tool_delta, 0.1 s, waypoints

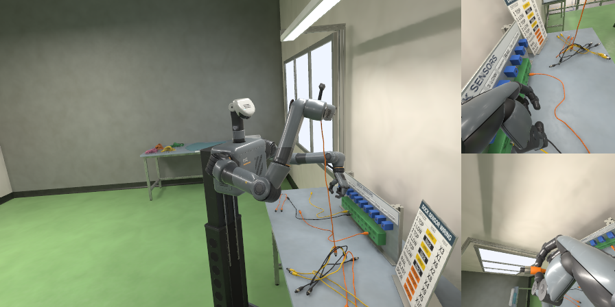R 383 102 1281, -14 -13 98, 90 40 18, 0, tips 15 33 107, 25 55 109, 6 45 64, -14 43 56. L 545 647 1569, -42 90 12, -46 -32 83, 12, tips 17 -26 107, 26 -66 109, 6 -44 75, -13 -41 67. Base. Camera 849, -2 22 98, 100 9 0

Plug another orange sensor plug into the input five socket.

R499501499500500500499t504511495i499489493m500499500r500499501 L500499501500500500501t500501500i500500500m500500500r500500499 B500500503
